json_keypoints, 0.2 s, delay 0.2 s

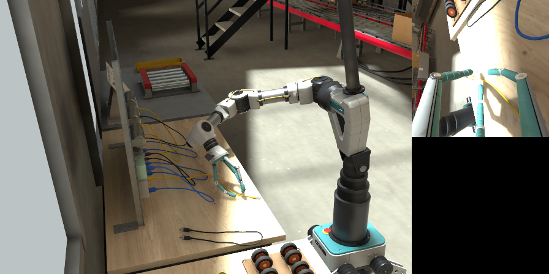R 588 125 31, -33 66 -68, 31 -60 -74, 42, tips 0 -27 200, 24 14 199, -23 14 200. Base. Camera 1006 1560 986, -18 -88 -43, -97 23 -7
{"arm": {"points": [627.5, 45.8, 112.1, 578.6, 143.5, 53.7, 597.6, 106.5, 8.3], "thumb": [0.0, -27.5, 199.5], "index": [23.5, 13.5, 199.3], "middle": [-23.2, 13.7, 199.8]}, "base": [0.0, 0.0, 0.000]}

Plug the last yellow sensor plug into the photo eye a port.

{"arm": {"points": [611.1, 48.3, 94.2, 562.0, 141.9, 31.9, 577.9, 111.2, -5.8], "thumb": [0.0, -22.5, 199.5], "index": [19.5, 11.5, 199.3], "middle": [-18.2, 10.7, 199.8]}}
